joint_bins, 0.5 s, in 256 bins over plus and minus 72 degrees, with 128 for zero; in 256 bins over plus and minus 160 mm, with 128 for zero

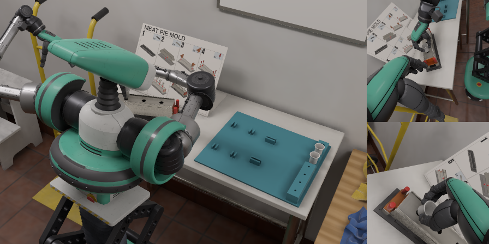R joints 107 -8 -90 92 63 -74 69, 389 247 108, 1 -1 -100, 81 59 0, 20, tips 15 27 125, 24 61 125, 6 63 125, -10 42 57, -21 42 52. L joints 107 117 -70 105 134 -105 -43, 245 461 229, -19 -15 -97, -62 78 0, 96, tips 15 12 123, 21 -106 124, 4 -106 125, -13 -107 122, -28 -104 102. Torso joints 215. Base. Camera -648 -762 1105, 64 44 -63, 58 -82 2

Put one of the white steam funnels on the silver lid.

126 128 126 128 126 129 129 12 128 128 128 128 128 128 128 128 128 128 128 128 128 128 128 128 128 128 128 128 128 128 255 128 128 128 128 128 128 128 128 128 128 128 128 128 128 128 128 128 128 128
